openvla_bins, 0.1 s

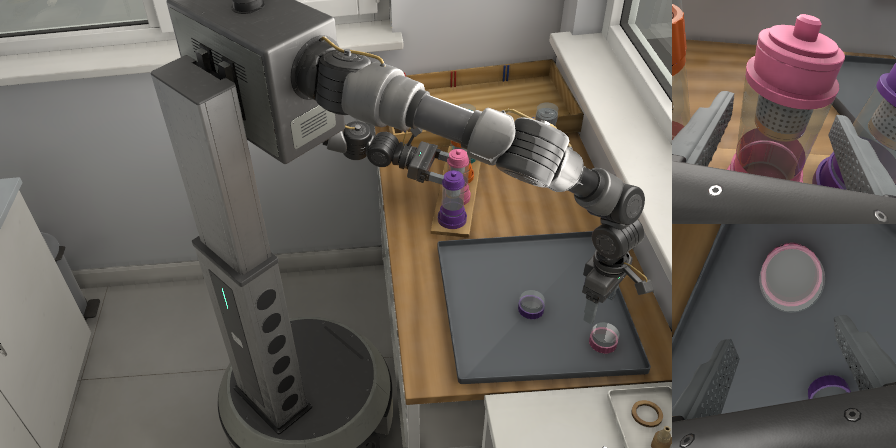R 565 174 1531, 8 73 68, -69 53 -49, 76. L 320 -136 1886, 93 31 -21, -37 66 -66, 76. Base. Camera 1305, -9 -73 -68

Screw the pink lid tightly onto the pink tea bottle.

132 137 126 126 123 124 177 130 128 127 128 128 128 177 128 128 128
